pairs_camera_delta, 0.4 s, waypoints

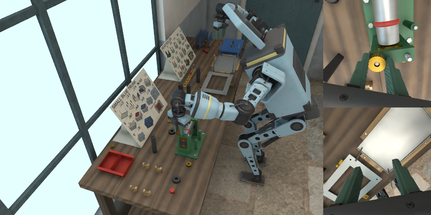R 443 -538 1953, 7 78 62, 83 -39 39, 50. L 92 124 1329, 7 78 62, 72 39 -57, 26. Base. Camera 1083, -7 -78 -62

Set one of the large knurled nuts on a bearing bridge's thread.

R: position x=-1 y=+0 z=+0 | L: position x=-1 y=+1 z=+1 rotation rx=+3.4 ry=+41.6 rz=+33.2 grip=-11 | base forward=+0 left=+0 turn_left=+0.0
